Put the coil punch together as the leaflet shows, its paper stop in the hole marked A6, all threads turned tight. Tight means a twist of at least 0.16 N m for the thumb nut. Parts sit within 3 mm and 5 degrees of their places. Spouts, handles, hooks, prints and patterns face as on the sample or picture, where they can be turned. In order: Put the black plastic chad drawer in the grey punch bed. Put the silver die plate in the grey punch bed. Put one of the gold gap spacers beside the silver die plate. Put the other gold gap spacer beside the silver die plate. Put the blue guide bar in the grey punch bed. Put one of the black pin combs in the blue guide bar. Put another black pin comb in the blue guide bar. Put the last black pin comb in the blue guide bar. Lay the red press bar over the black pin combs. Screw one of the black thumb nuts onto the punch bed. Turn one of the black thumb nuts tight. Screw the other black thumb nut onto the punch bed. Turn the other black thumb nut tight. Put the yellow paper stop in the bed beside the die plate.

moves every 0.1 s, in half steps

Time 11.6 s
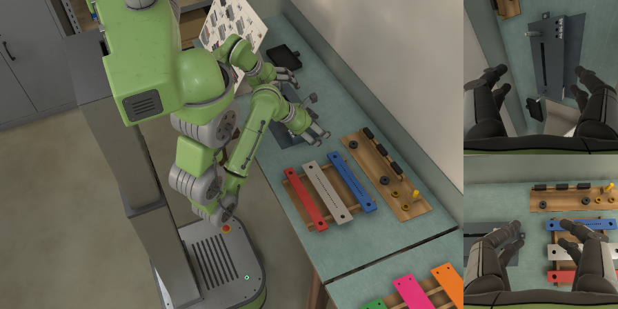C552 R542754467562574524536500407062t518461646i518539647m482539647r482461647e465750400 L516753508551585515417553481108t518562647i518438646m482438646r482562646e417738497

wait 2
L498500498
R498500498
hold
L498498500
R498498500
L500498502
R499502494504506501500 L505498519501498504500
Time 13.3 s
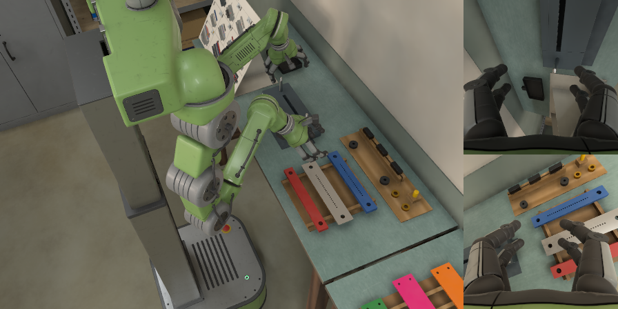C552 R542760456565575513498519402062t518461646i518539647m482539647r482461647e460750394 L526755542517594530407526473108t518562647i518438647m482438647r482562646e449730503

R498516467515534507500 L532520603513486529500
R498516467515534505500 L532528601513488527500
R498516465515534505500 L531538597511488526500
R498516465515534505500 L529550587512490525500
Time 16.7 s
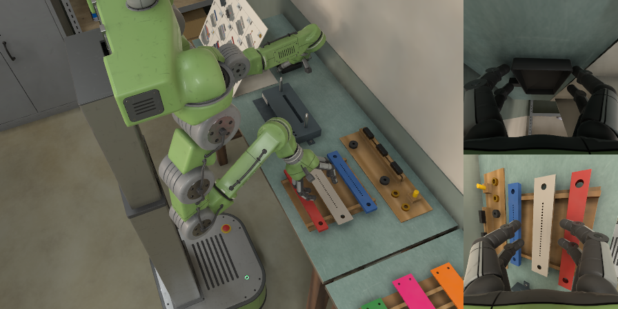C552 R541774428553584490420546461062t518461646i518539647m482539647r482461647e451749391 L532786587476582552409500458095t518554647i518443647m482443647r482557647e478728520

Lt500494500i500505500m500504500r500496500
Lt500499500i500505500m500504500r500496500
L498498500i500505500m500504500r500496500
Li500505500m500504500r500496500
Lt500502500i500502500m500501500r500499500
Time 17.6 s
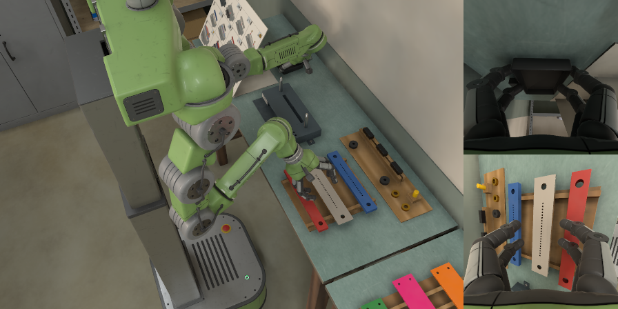C552 R541774428553584490420546461062t518461646i518539647m482539647r482461647e451749391 L533786586476582552409500459085t518551646i518450646m482461647r482539647e478728519

L533498441498504500500t500488500i500516500m500506500r500494500
L541496428498506500500t500490500i500512500m500499500r500501500
L541498422498506500500t500492500i500510500m500495500r500505500
L539498420498506498500t500494500i500509500m500493500r500507500
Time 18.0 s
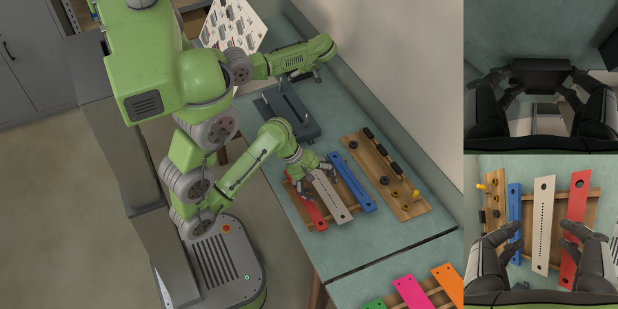C552 R542774428553584490420546461062t518461646i518539647m482539647r482461647e451749391 L540786572478583552407499462085t518551646i518450646m482464646r482536646e481728514

L535498419498506498500t500495500i500507500m500493500r500507500
L533498419496506499500
L531498418496506499500t500496500i500506500m500496500r500504500
L529498418496506499500e518488471
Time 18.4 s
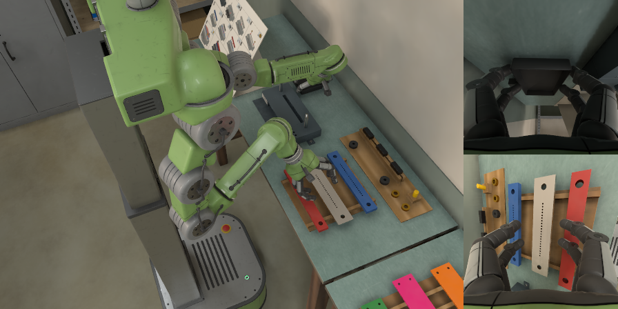C552 R541774428553584490420546461062t518461646i518539647m482539647r482461647e451749391 L549786553482584552406500467086t518551646i518449646m482457646r482543646e484727508

L529498418m500497500r500503500e520486469
L528500422498504498500e519488471
L524500437498504498500i500506500e516492477
L516498456498504500500e513490484
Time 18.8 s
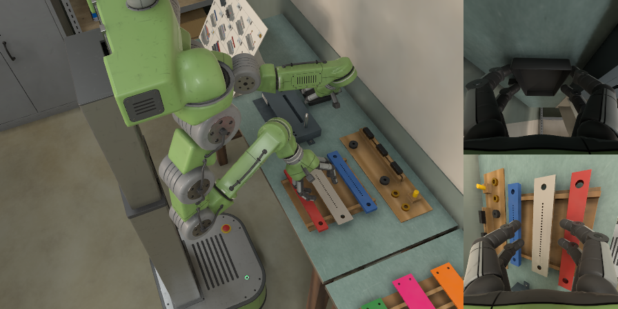C552 R542774428553584490420546461062t518461646i518539647m482539647r482461647e451749391 L555786538484584551405500470086t518551646i518449646m482455646r482545646e488725502

L506498477498502500500t500497500
hold
Li500505500
hold
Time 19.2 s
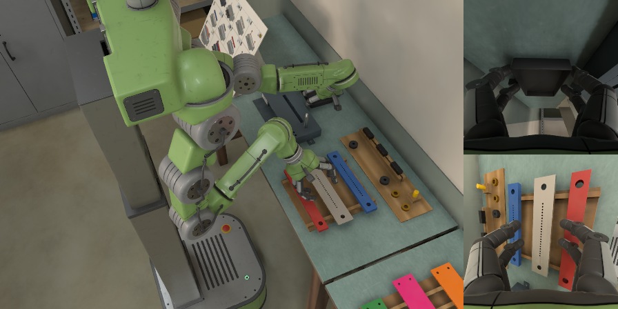C552 R542774428553584490420546461062t518461646i518539647m482539647r482461647e451749391 L555786536484585551404500470086t518552646i518449646m482455646r482545646e489724500

hold
hold
hold
L498498502
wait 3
Lt500498500i500503500
L498496500t500501500i500500501
Li500499500m500499500r500501500
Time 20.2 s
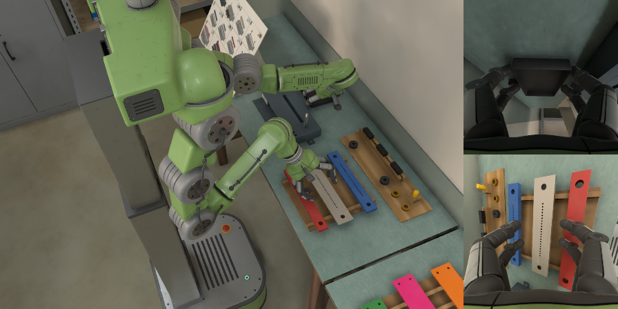C552 R542774428553584490420546461062t518461646i518539647m482539647r482461647e451749391 L555786537484585551404500470087t518552646i518449646m482455646r482545646e488724501

L498494500500502500500t500502500i500498500m500498500r500502500
L498478500498508502500t500502500i500498500m500497500r500503500
L498464502493514503500t500503500i500497500m500496500r500504500
L495466505491522504500t500506500i500493500m500489500r500511500
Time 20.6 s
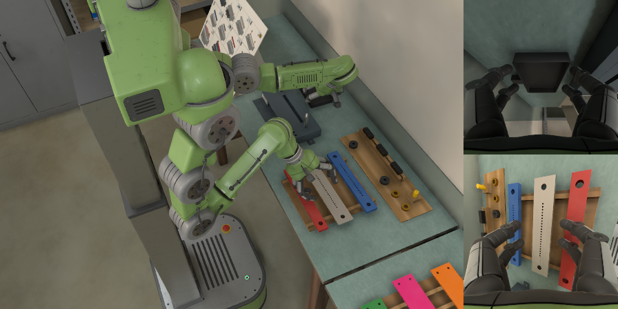C552 R542774428553584490420546461062t518461646i518539647m482539647r482461647e451749391 L555782537486585550403498475092t518555646i518446646m482452646r482548646e487724501

L493478507489528506500t500503500i500496500
L494488509489534506500i500499500m500493500r500507500
L496492511489536506500i500501500
L494494511487536506500
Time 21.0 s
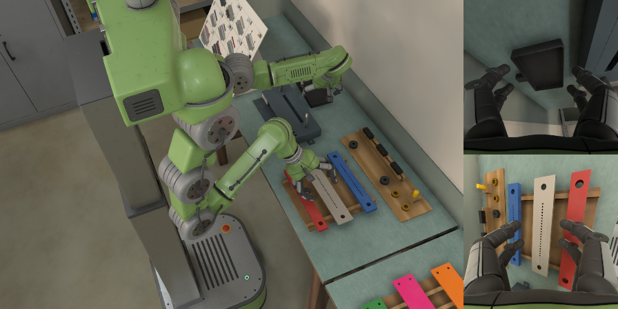C552 R541774428553584490420546461062t518461646i518539647m482539647r482461647e451749391 L555779538493589545400493499099t518557646i518443646m482443646r482557646e482725502

L494494509487534506500
L494496509486534508500
L494496509488536508500
L496496511489536506500
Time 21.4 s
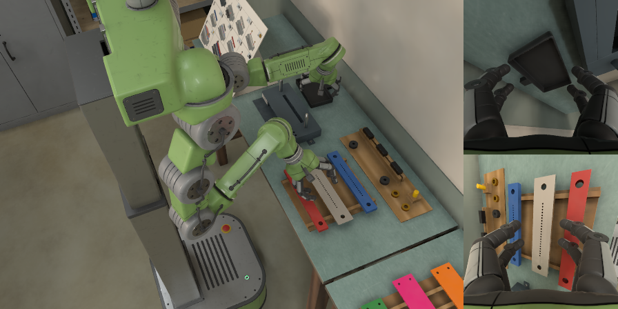C552 R542774428553584490420546461062t518461646i518539647m482539647r482461647e451749391 L554779540499593538404489525099t518557646i518443646m482443646r482557646e478725505

L496496511487534506500
L494496511487534506500
L494494511486536508500
L494496511486536508500
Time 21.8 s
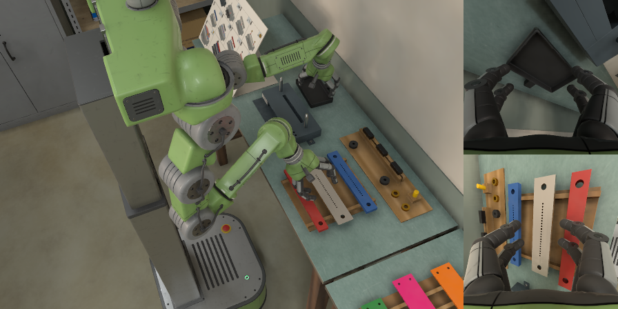C552 R542774428553584490420546461062t518461646i518539647m482539647r482461647e451749391 L553778542503596528414488549099t518557646i518443646m482443646r482557646e476725507

Re502502500 L496494509487536506500e499484514
L496496511487534506500
L496494511489534506500
L496494511489536506500
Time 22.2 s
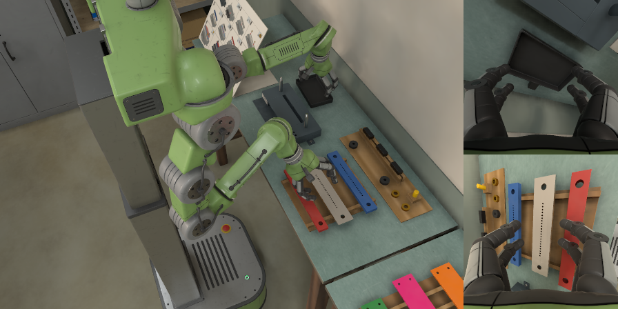C552 R542774428553584490420546461062t518461646i518539647m482539647r482461647e451749391 L553777544505598518430490570099t518557646i518443646m482443646r482557646e476722511

L496494509487536506500
L496496509486536508500
L496496509486534508500
L494496509489534506500
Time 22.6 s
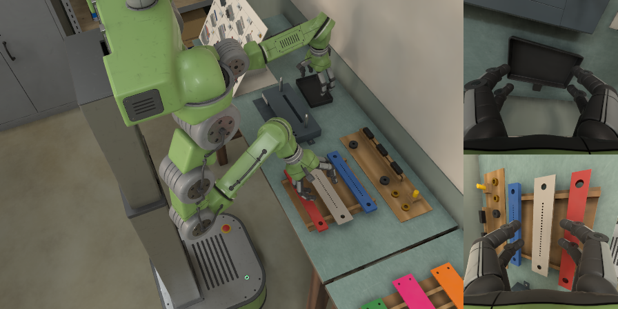C552 R541774428553584490420546461062t518461646i518539647m482539647r482461647e451749391 L553777546503600509448494585099t518557646i518443646m482443646r482557646e478719514

L494496509489532506500
L497496508491526504500
L497496504493518503500
L497498504496510501500
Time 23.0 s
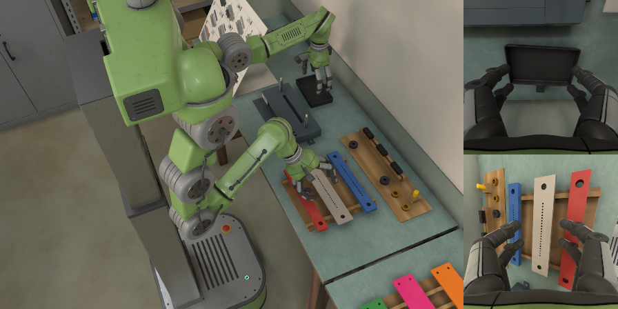C552 R541774428553584490420546461062t518461646i518539647m482539647r482461647e451749391 L552776547501600501468499595099t518557646i518443646m482443646r482557646e480716517

L498498502498504502500
hold
hold
hold
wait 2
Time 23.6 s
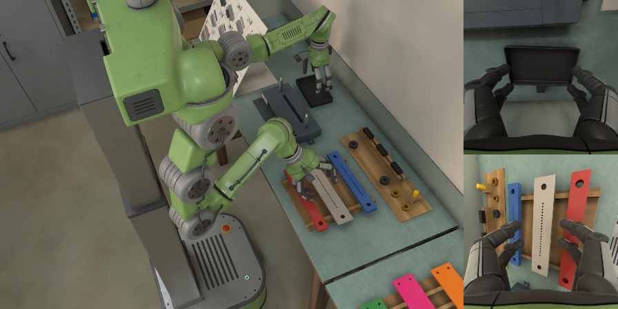C552 R541774428553584490420546461062t518461646i518539647m482539647r482461647e451749391 L552776548500600500470500595099t518557646i518443646m482443646r482557646e481715518

L504508503499500504500
L509518504498500510500
L513528504496500513500
L513534504496500513500
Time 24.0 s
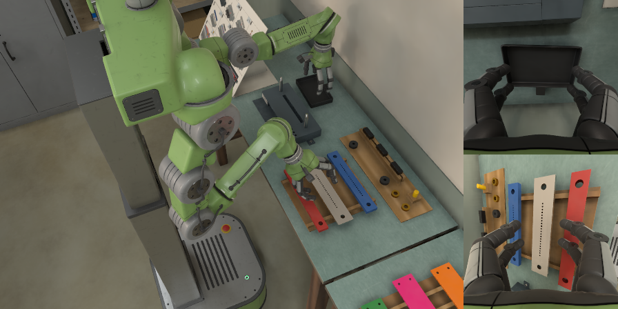C552 R541773428553584490420546461062t518461646i518539647m482539647r482461647e451749391 L554780548494600498470500595099t518557646i518443646m482443646r482557646e487713520

L506534503
L500530500500500502500
L496524497
L496518499
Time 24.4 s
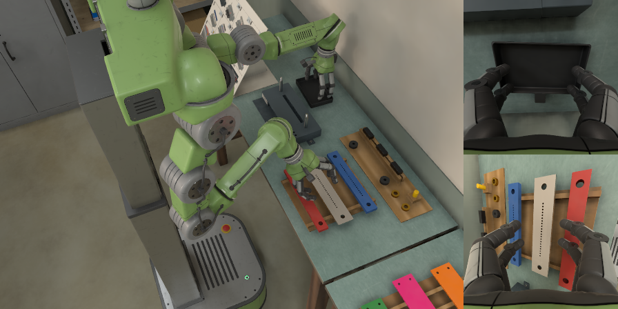C552 R542774428553584490420546461062t518461646i518539647m482539647r482461647e451749391 L555786549490599497470500595099t518557646i518443646m482443646r482557646e490713521

L498512500
hold
hold
hold
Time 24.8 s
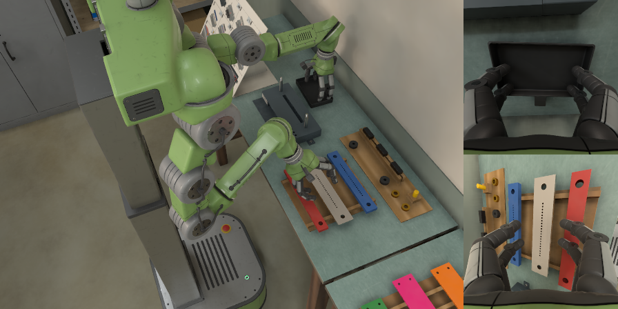C552 R541774428553584490420546461062t518461646i518539647m482539647r482461647e451749391 L555788549490599497470500595099t518557646i518443646m482443646r482557646e490714521

Lt500502500i500498500m500498500r500502500
Lt500507500i500492500m500491500r500509500
Lt500510500i500490500m500489500r500510500
Lm500492500
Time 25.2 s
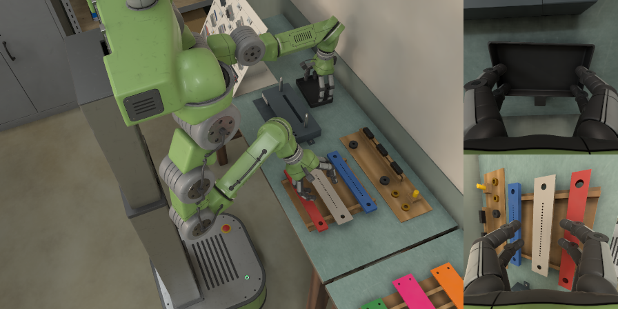C552 R541774428553584490420546461062t518461646i518539647m482539647r482461647e451749391 L555788549490599497470500595112t518564647i518436647m482437648r482563647e490714521

Lr500505500
Lt500504500i500495499m500494499r500506499
Li500494499r500507499
Lt500505499m500493498r500507498
L496496497t500506498i500493498m500492497r500508497
L496476497500504500500i500492498m500491497r500509497
L494450497500508500500t500507498i500491497m500490497
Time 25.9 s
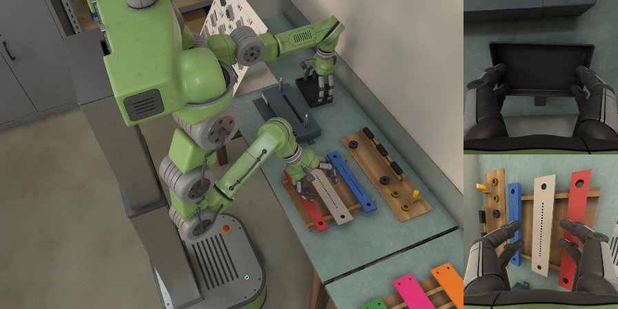C552 R542774428553584490420546461062t518461646i518539647m482539647r482461647e451749391 L555787549490599497471500596112t518564647i518436648m482437648r482564648e490714521

Re502502500 L487428492500518500500m500489497r500510497e485470491
L477422484500528500500t500508498i500490497r500511497
L471430479500536500500t500509497i500489496m500488496r500511496
L471444479500540502500i500488496m500487496r500512496
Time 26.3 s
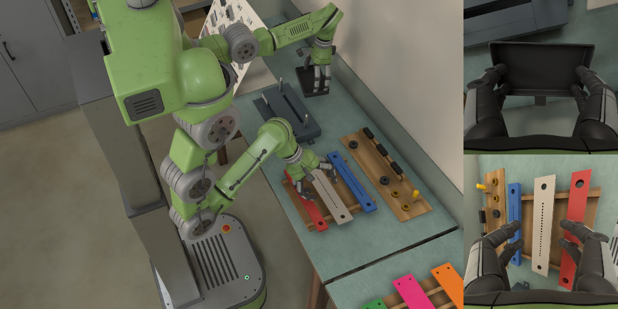C552 R542774428553584490420546461062t518461646i518539647m482539647r482461647e451749391 L552774547491600499485500599112t518565647i518437648m482437648r482564648e485709518

L471458479500542502500t500510497i500487496m500486495
L471466479500542502500t500511496i500486495m500485494r500513495e477496484
L471474481500540502500m500484494r500514495
L471476481500540502500t500512497i500485495r500515495
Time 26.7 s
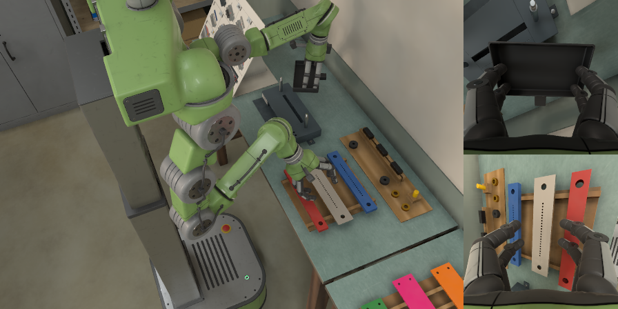C552 R542774428553584490420546461062t518461646i518539647m482539647r482461647e451749391 L546765542490600502515500599112t518565647i518436648m482437648r482564648e479707514

L471478479500540502500m500483494r500515495
L471482479500540500500i500483494m500482493r500516494
L471484479500540500500m500481493e470504484
L471486481500540502500t500512496i500482493m500480493r500517493e472510485
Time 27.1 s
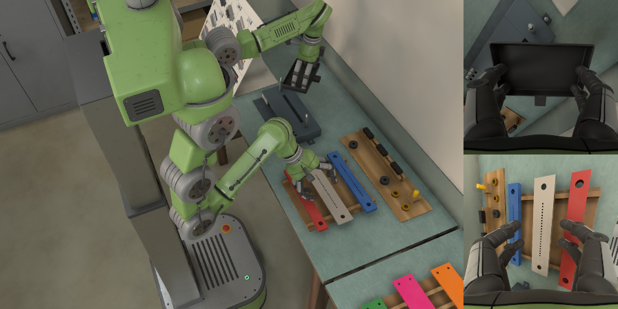C552 R541774428553584490420546461062t518461646i518539647m482539647r482461647e451750392 L540761538492600505546499589112t518565648i518436648m482437648r482564648e472707511

Re502502502 L471488481500540502500i500481493m500479492r500518493e474518485
R500498500 L471490481500540502500r500519493e472518487
R498500500500502500500e502500502 L471492479500540500500t501514495i500480492m500479491r500520492e472520487
Re500496500 L471494479500540500500m500478491r500521492e472520487
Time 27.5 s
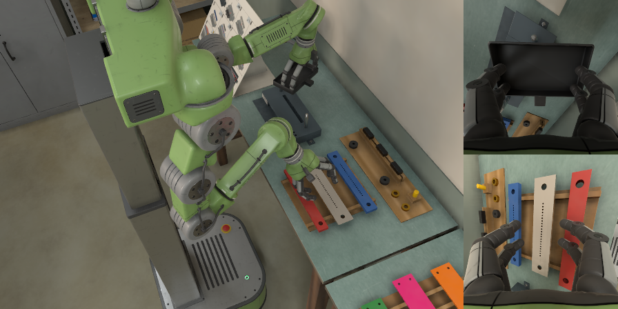C552 R542774428553584489420546461062t518461646i518539647m482539647r482461647e451750392 L534759534493599507569500572112t518564648i518436648m482436648r482563648e466711507

R498498500 L471494481500540500500i500479492r500522492e472518487
Re502498502 L471496481500540502500t500515495m500477491r500523491e472520489
L471498479500540502500i500478491m500476490e474522489
Re502502500 L471498481500540502500r500524490e472522489
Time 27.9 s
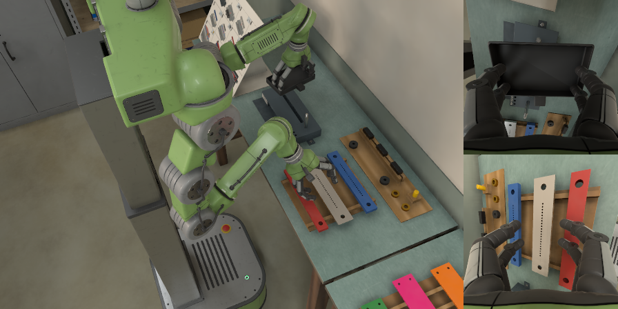C552 R542774428553584489420546461062t518461646i518539647m482539647r482461647e451750392 L529758530495599509587500549112t518564647i518436648m482436648r482563648e460715505

Re500500500 L471500481500540500500i500477491m500475490r500525490e470520488
Re500496500 L471500481500540500500t501516494i500477490m500474489r500525489e469520490
Re500496500 L471500481500540502500i500476490r500526489e471520491
L471500481500540502500m500473488r500527488e469512490
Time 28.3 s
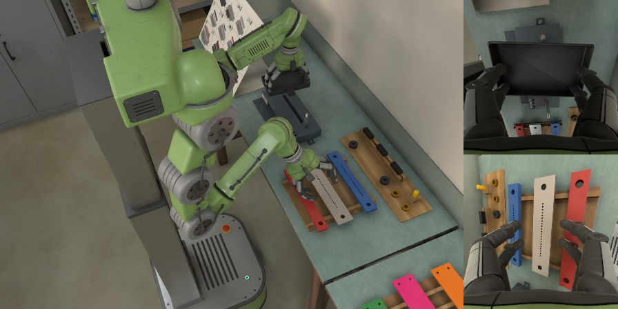C552 R542773428553584489420546461062t518461646i518539647m482539647r482461647e451749392 L523758526498599510598500522112t518564647i518435647m482436648r482563648e453720502

Re500496500 L471502481500540500500i500475489r500528488e467512490
L471504481500540500500m500472488r500529488e465512490
L471504481500540500500i500474489r500529487e467510492
L471504481500540502500m500471487r500530487e465506492
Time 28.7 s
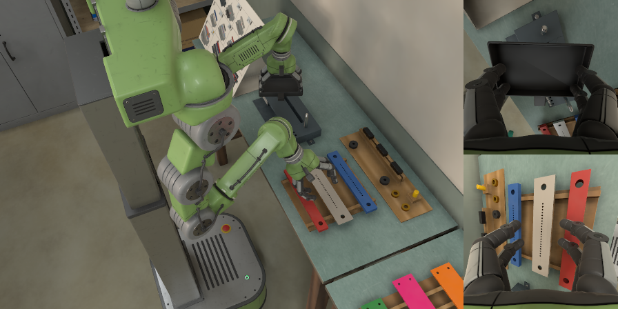C552 R542774428553584489420546461062t518461646i518539647m482539647r482461647e451749392 L517759522501599511600500493112t518564647i518435647m482435648r482563648e446722500

L471506481500540502500i500473488r500531486
L471510481498540500500m500471486r500532485
Re500498500 L471510481498540500500i500472488m500470486e465516492
L471512481500540500500i500472487r500533484
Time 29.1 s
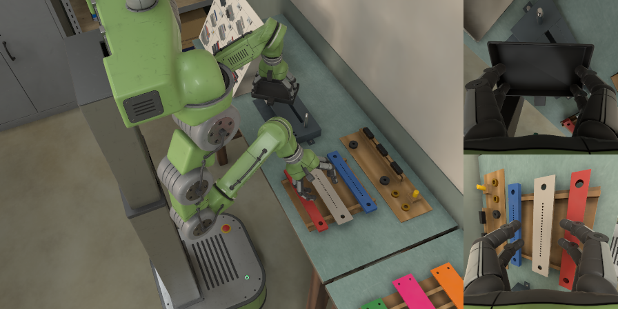C552 R542773428553584489420546461062t518461646i518539647m482539647r482461647e451749392 L513761518504599510595499467112t518564647i518435647m482435648r482563648e438724498

L471512481500540500500t500516495i500471487m500469485r500534484
L471516481500540500500r500535483
L471518481500538502500i500471486m500469484
L471520481500540502500i500470486m500468484r500536482
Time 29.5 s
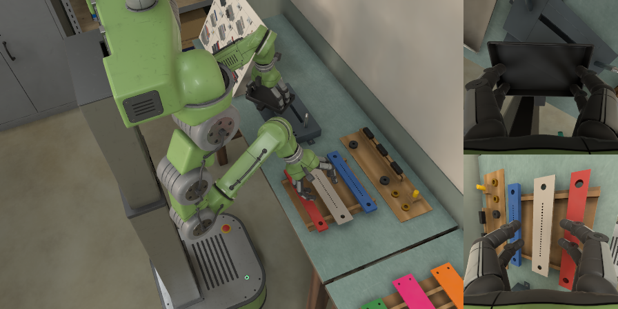C552 R541773428553584489420546461062t518461646i518539647m482539647r482461647e451749392 L506764514506599508579500439112t518563647i518435647m482435648r482563648e430726497

L471522481500540500500r500537482
L471526481500540500500i500469486m500467484r500538481
Re500498500 L473532481500540500500i500469485m500467483r500538480e462520495
Re500496500 L473540481500538500500i500468485m500466483r500539480e466532496
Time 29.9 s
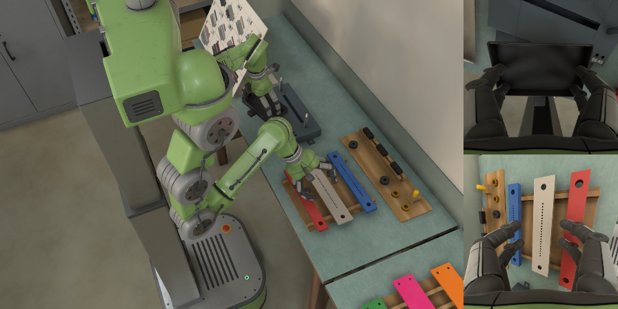C552 R541773428553584489420546461062t518461646i518539647m482539647r482461647e451749392 L500770510508599506558500418112t518563647i518435647m482435647r482563648e422728496

Re500496500 L473554481500538500500t500516495r500540479e464536498
Re500496500 L477564484500534500500m500466482r500541478e466536498
L493560493500522500500i500467484m500465482
L508548501498510500500r500542477
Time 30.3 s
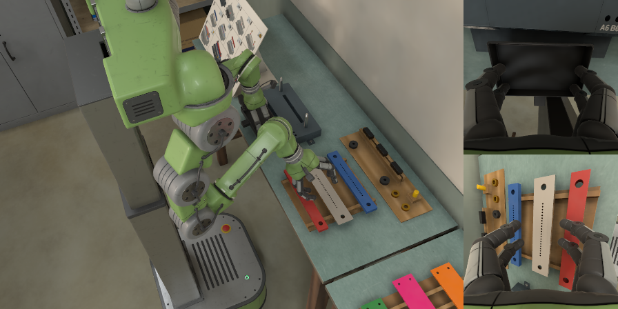C552 R541773428553584489420546461062t518461646i518539647m482539647r482461647e451748392 L497782507510599504538500407112t518563647i518435647m482435647r482563648e416735496

L513528504498504500500r500543476
L511514504i500466483m500464481
hold
Lm500463481
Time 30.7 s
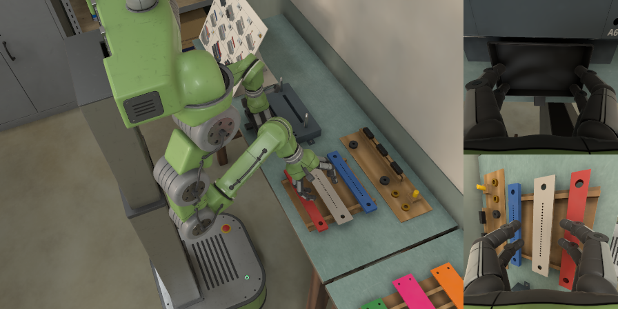C552 R542773428553584489420546461062t518461646i518539647m482539647r482461647e451748392 L499786508510599503536500407112t518563647i518435647m482435647r482563648e418737495

Li500465482m500463480
hold
Lm500463479
Li500464482m500462479
Li500464481
Li500464481r500544476
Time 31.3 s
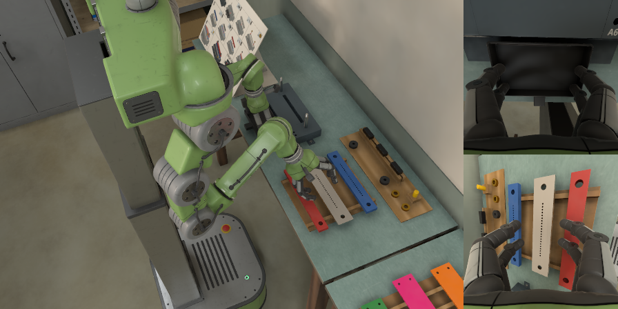C552 R542773428553584489420546461062t518461646i518539647m482539647r482461647e451748392 L499786508510599503536500407112t518563647i518434647m482434647r482562648e418737495

Lm500462479
L504502501i500464480m500461478
L508506503500498500500i500463480
L511506504
L513502504i500463480
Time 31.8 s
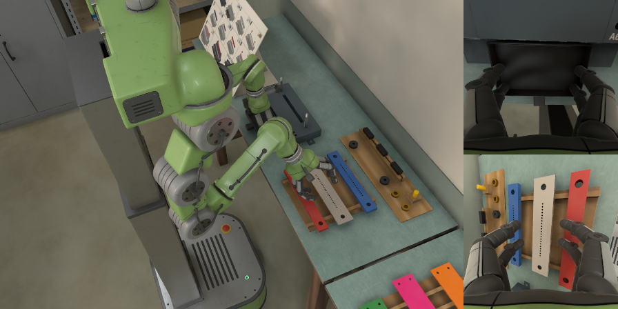C552 R541773428553584489420546461062t518461646i518539647m482539647r482461647e451748392 L500787508510599503537500407112t518563647i518434647m482434647r482562648e419737496

L509500504m500460478
L506498503i500462479m500460477
hold
hold
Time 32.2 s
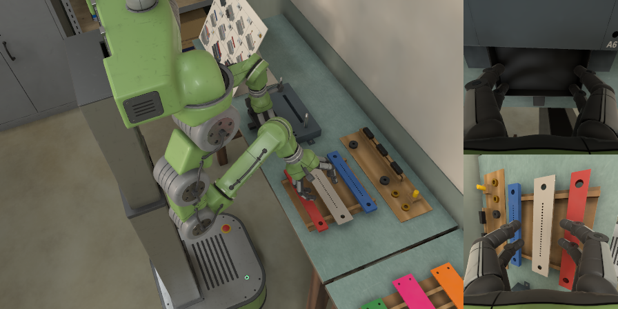C552 R541773428553584489420546461062t518461646i518539647m482539647r482461647e451748392 L502787509510599503537500407112t518562647i518433647m482433647r482562648e421738496

hold
Lt500518494
Li500462479
hold
Lt500519494i500462478
hold
L502500500
L509500504
L517500507
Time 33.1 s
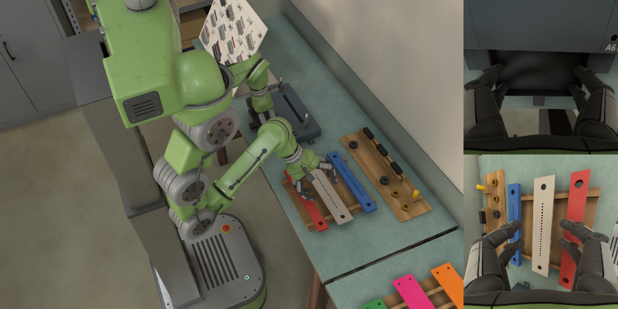C552 R541773428553584489420546461062t518461646i518539647m482539647r482461647e451748392 L503787509510599503537500407112t518562647i518433647m482433647r482561649e422738496

L519498508i500462478
L519498508t500520493
hold
hold
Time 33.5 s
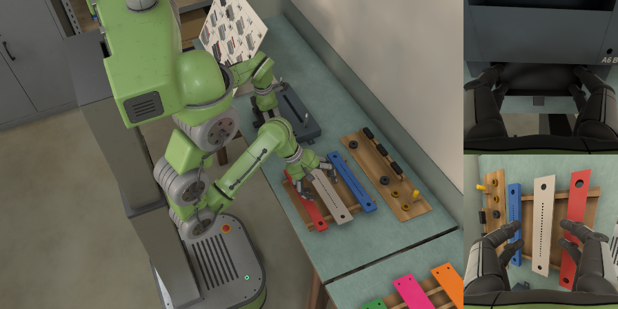C552 R542773428553584489420546461062t518461646i518539647m482539647r482461647e451748392 L506787511509599503537500407112t518561647i518433647m482433647r482561649e426738496

hold
L500498500t500508498i500482492m500481491r500524490
L500496500t500500499i500499498m500498498r500507496
Lt500498499i500504499m500502499r500502497
Lt500498500i500506501m500505500r500499499
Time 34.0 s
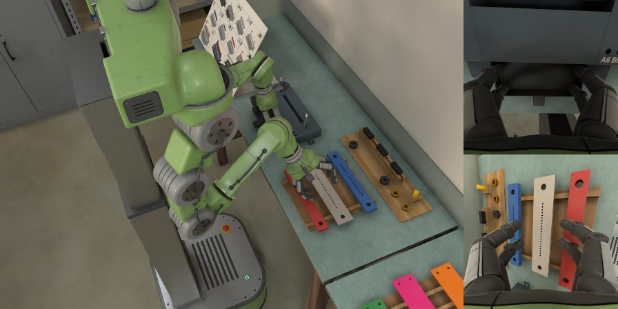C552 R541773428553584489420546461062t518461646i518539647m482539647r482461647e451748392 L506787511510599503537500407111t518561647i518434646m482434646r482560647e426738496

L496492499503500492500t500497500i500507501m500505500r500498500
L494482499507500485500t500501501i500504502m500502501
L490474498511500475500t500490502i500519502m500518503r500481502
L486472497512502470500t500501500i500501500m500503500r500499500
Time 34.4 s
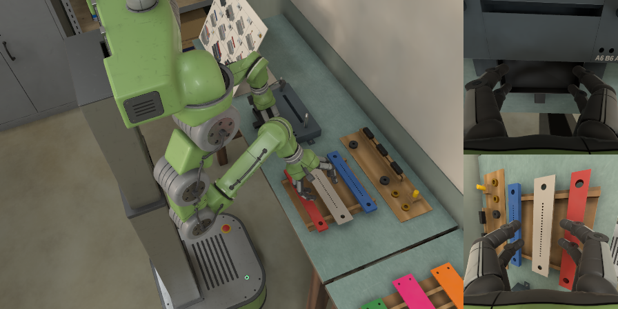C552 R542773428553584489420546461062t518461646i518539647m482539647r482461647e451748392 L506784511519598508537500407099t518558647i518443648m482441648r482556647e419738496

L475480493514502466500t500497500i500506500m500507500r500493500
Re500498500 L467490490515500464500t500504498i500493498m500494498r500508498e393500507
Re500496500 L464496487515500464500t500501499i500495499e389498518
L466500488513500464500r500506499
